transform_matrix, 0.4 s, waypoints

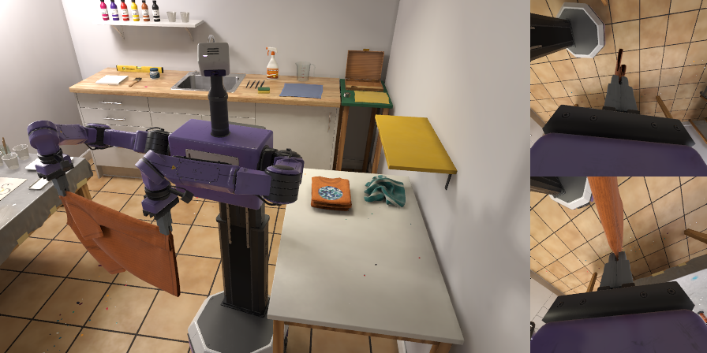R 356 -452 401, 0 1 -100, 99 -14 0, 4. L 414 -19 402, 0 1 -100, 99 -14 0, 4. Base. Camera 1094 520 1094, -80 -27 -53, -32 95 0
right matrix: 0.139 0.990 0.001 0.356 0.990 -0.139 0.005 -0.452 0.005 0.000 -1.000 0.401; gripper: 0.004
left matrix: 0.137 0.991 -0.001 0.414 0.990 -0.137 0.006 -0.019 0.006 -0.001 -1.000 0.402; gripper: 0.004
base: 0.000 0.000 0.000

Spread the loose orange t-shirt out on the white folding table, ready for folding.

right matrix: 0.140 0.990 0.004 0.354 0.990 -0.140 0.005 -0.451 0.005 0.003 -1.000 0.402; gripper: 0.000
left matrix: 0.138 0.990 0.002 0.411 0.990 -0.138 0.006 -0.018 0.006 0.001 -1.000 0.403; gripper: 0.000
base: 0.058 -0.001 -0.034
